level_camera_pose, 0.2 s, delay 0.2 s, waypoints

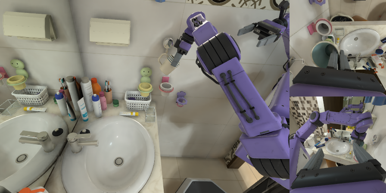R 467 134 639, -90 29 -32, -38 -17 91, 94. L 178 305 706, -32 95 -2, -18 -8 -98, 10. Camera 684, 4 61 79, 100 -7 0
R617533410410529468462483591094 L545576426468595498482492402010

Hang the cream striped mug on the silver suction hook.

L549574431465594502470490405000
